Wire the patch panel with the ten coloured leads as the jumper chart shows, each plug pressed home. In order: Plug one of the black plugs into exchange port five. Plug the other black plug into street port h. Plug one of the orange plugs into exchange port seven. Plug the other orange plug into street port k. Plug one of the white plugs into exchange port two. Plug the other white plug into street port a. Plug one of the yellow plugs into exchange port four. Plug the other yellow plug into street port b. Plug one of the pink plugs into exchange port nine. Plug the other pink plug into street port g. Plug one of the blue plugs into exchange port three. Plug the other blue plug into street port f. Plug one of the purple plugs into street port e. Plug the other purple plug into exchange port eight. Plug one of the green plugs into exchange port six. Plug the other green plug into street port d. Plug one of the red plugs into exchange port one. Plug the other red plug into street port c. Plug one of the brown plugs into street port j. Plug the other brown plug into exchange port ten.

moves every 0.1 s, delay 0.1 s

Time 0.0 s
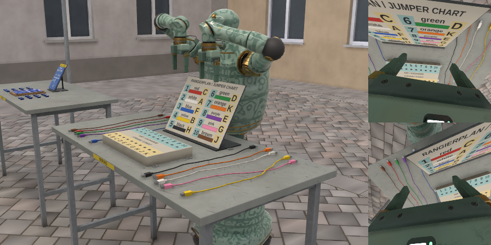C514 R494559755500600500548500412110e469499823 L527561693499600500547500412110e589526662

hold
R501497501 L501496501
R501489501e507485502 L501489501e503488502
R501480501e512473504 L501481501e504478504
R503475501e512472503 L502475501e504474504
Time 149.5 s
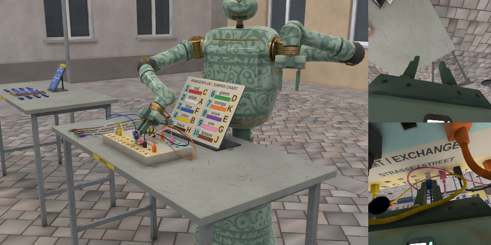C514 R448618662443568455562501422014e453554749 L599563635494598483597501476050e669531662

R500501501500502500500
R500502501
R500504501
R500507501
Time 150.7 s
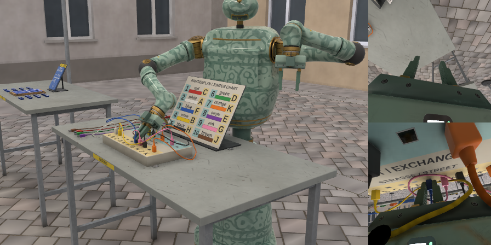C514 R447622662441568456561501421014e455556747 L600563635494598483597502476050e669531662

R497511499
hold
hold
R499505500
R500501501501500499513
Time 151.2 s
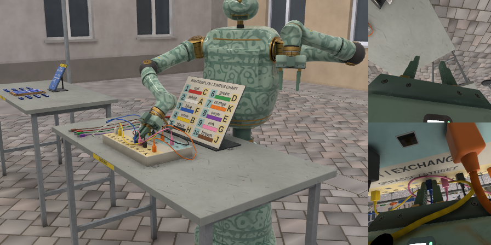C514 R447622662441567456561502421014e455556747 L600563635494598483597501476050e669531662

R501500501
hold
R501498501
R502495502
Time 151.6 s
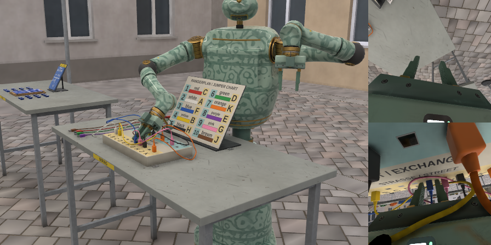C514 R448623662441568456561502421027e455556748 L600563635494598483597501476050e669531662

R511478510500500499500e492487506
R520459518501500497500e486477511
R519451524505500492500e484470515
R514450528510500486500
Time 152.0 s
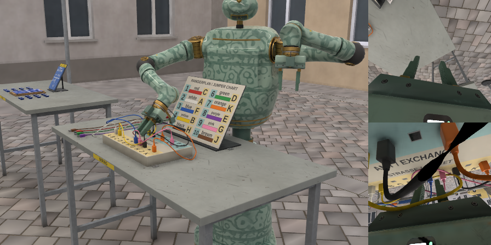C514 R454608669446573458561500421027e449547752 L600563635494598483597501476050e669531662

R508458537513501482500
R505468547513501481500
R504482555512500482500
R504493562512500482500
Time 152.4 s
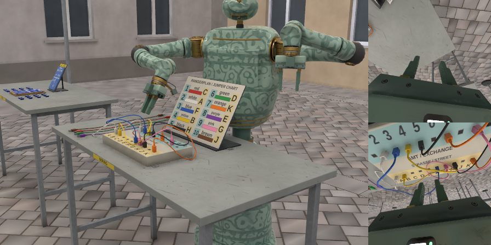C514 R456594685465589472561499421027e442536767 L599563635494598484597501476050e669531662

R504500564512501483500
R505502564512501483500
R505502564512501483500
R505502565512501484500
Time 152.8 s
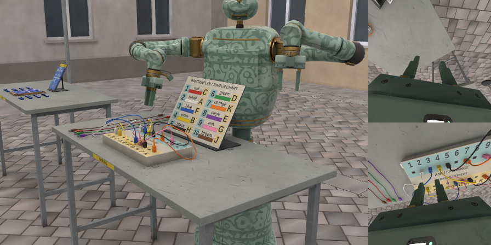C514 R458594713489599488560497420027e439534790 L599563635494598483597502476050e669531662

R505501565512500484500
R505501565512500483500
R505501564513501483500
R505501564513501484500
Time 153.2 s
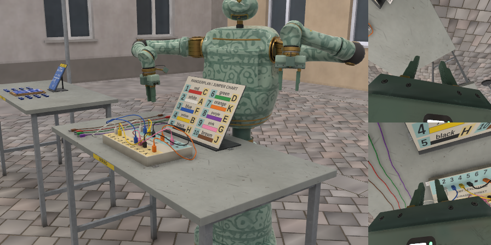C514 R460594741513599505558497419027e442533812 L599563635494598483597502476050e669531662

R510504563513500483500
R515508561513500482500
R523515556513501483500
R530521552513501483500
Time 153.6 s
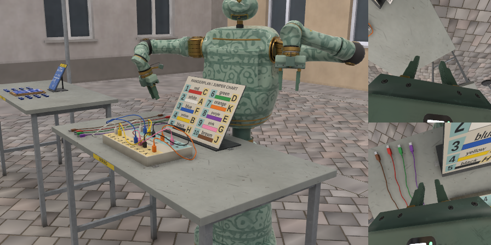C514 R465597768537590522557497418027e449533828 L599563635494598483597501476050e669531662

R535525547512500483500
R536527541512500484500
R536531538513500483500
R531535533512500483500
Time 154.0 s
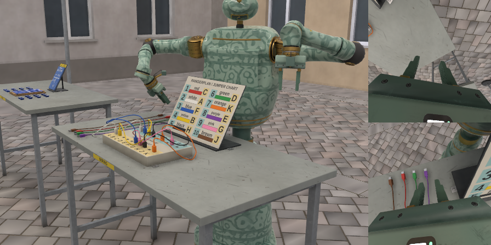C514 R480609788558572538556499417027e450535830 L600563635494598483597501476050e669531662

R520542522509501487500
R511546511507501491500e485522467
R505530505504500496500e490515475
R501511501
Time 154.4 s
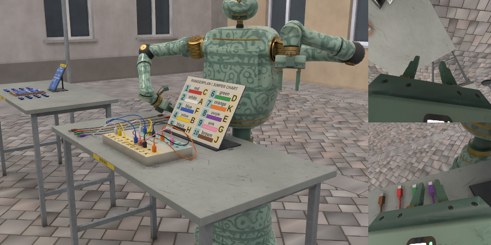C514 R488627797570554546555500417027e445543818 L599563635494598483597501476050e669531662

R500502500499500500500
hold
hold
hold
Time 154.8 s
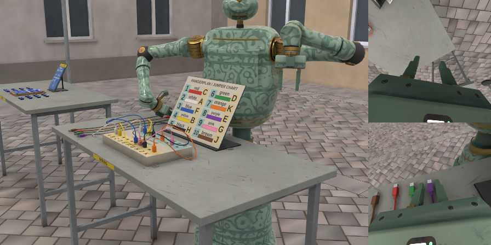C514 R488628797570554546555499417027e445543818 L599563635494598483597501476050e669531662

R500503501
R500508501
R499511501
R499511501
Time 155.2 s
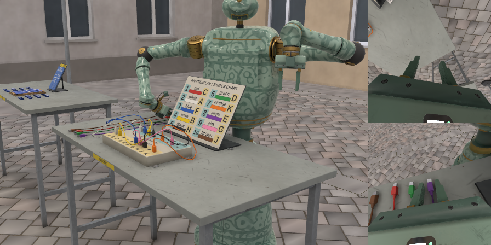C514 R488631797570554546555500417027e445544816 L600563635494598483597501476050e669531662

R500507500
R500503500500500501473
hold
R501500500500500500500
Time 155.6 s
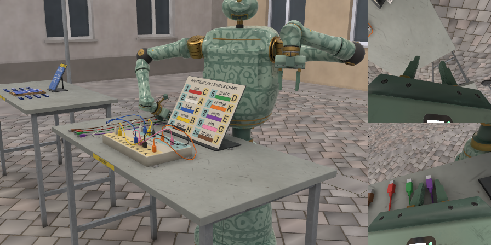C514 R488633797570555546555500417014e445545815 L600563635494598483597501476050e669531662

hold
R500496500
R497475497498500503500
R493453493496500506500
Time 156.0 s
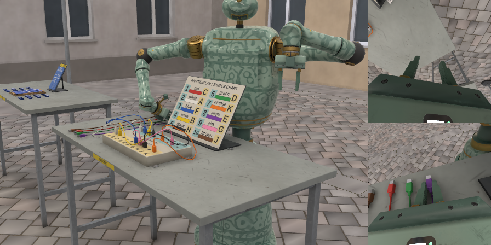C514 R487631797570555546555500417014e445543818 L599563635495598483597501476050e669531662

R490445490494500509500
R486447486492500512500
R478453477490499514500
R471460469490499514500
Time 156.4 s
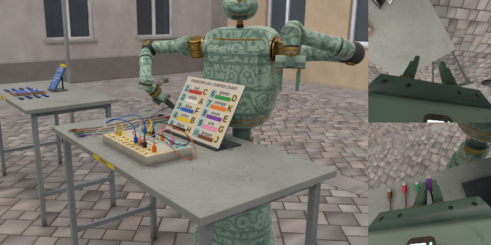C514 R480606789557573537556499417014e452534833 L600563635494598483597501476050e669531662

R466468461490500514500
R464477456491500514500
R466483450490500514500
R471487446490500515500
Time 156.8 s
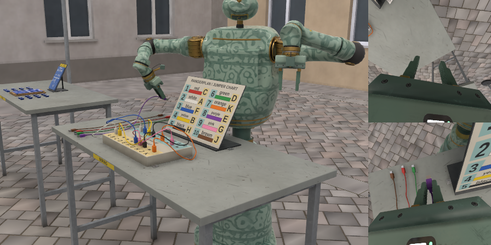C514 R467596773542587527556499417014e448533827 L599563635495598483597501476050e669531662

R478491443490500515500
R483494439490499514500e482497460
R487497438490499514500
R488498437489500515500
